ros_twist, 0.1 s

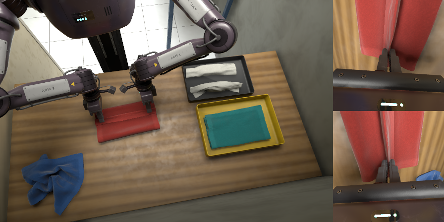R 334 -118 33, 50 -4 -87, 87 -7 50, 4. L 356 96 33, 50 -3 -87, -86 6 -50, 4. Base. Camera 701 29 1012, -30 14 -94, 32 95 3

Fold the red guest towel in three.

right_twist: {linear: {x: -0.002, y: -0.008, z: 0.004}, angular: {x: 0.01, y: 0.03, z: 0.00}}
right_gripper: {position: 0.024}
left_twist: {linear: {x: -0.003, y: -0.003, z: 0.006}, angular: {x: 0.01, y: 0.03, z: 0.00}}
left_gripper: {position: 0.024}
cmd_vel: {linear: {x: 0.000, y: 0.000}, angular: {z: 0.00}}
